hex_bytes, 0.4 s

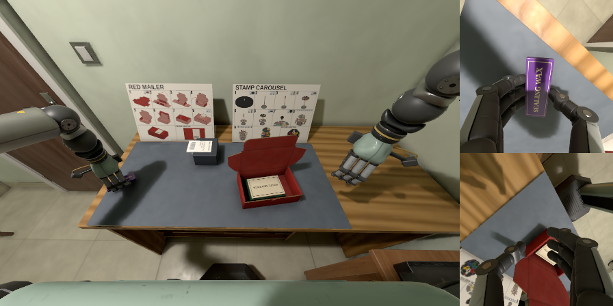R 367 406 286, -14 99 -3, -53 -10 -85, 35, tips 0 -27 145, 23 26 147, 0 26 147, -23 26 147. L -457 557 344, 0 100 0, -54 0 84, 35, tips 0 28 144, 23 -24 147, 0 -24 146, -23 -24 147. Base. Head 0 48. Camera 610, 0 75 67, 100 0 0

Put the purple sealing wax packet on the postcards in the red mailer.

8048057FE800800800B6C8008008008008008008008008008008008006B16D552F7F67F8857D768008008008008008008008187FA800800800800800800800800
